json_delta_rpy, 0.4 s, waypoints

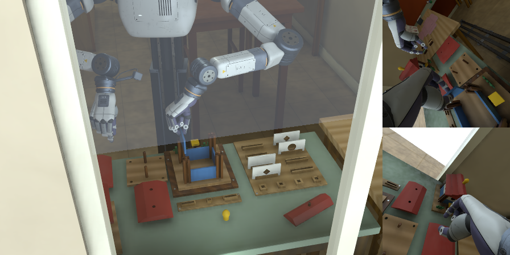R 548 -108 200, 0 0 -100, 100 0 0, 11, tips 15 28 125, 15 65 125, 6 43 74, -10 40 66, -21 39 59. L 483 106 170, 17 13 -98, -21 97 10, 0, tips 18 -37 124, 18 -55 123, 6 -43 72, -10 -40 64, -21 -39 58. Base. Camera 1729 257 1066, -81 -8 -57, -6 100 -4

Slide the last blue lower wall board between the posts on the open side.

{"right": {"position": {"x": 0.0, "y": 0.2, "z": -0.2}, "grip": 0.11, "thumb": {"thumb_x": -0.1, "thumb_y": 0.1, "thumb_z": 0.0}, "index": {"index_x": 0.2, "index_y": -0.3, "index_z": 0.0}, "middle": {"middle_x": -0.1, "middle_y": 0.1, "middle_z": -0.2}, "ring": {"ring_x": 0.0, "ring_y": 0.0, "ring_z": 0.1}, "little": {"little_x": 0.5, "little_y": 0.0, "little_z": -0.7}}, "left": {"position": {"x": -1.5, "y": -0.6, "z": -8.1}, "rotation": {"roll": -0.1, "pitch": 0.2, "yaw": 0.0}, "thumb": {"thumb_x": 0.7, "thumb_y": -3.7, "thumb_z": -1.1}, "index": {"index_x": 0.4, "index_y": 3.8, "index_z": -1.7}, "middle": {"middle_x": 0.0, "middle_y": 0.0, "middle_z": -0.1}, "ring": {"ring_x": -0.1, "ring_y": -0.1, "ring_z": -0.1}, "little": {"little_x": 0.4, "little_y": 0.0, "little_z": -0.2}}}
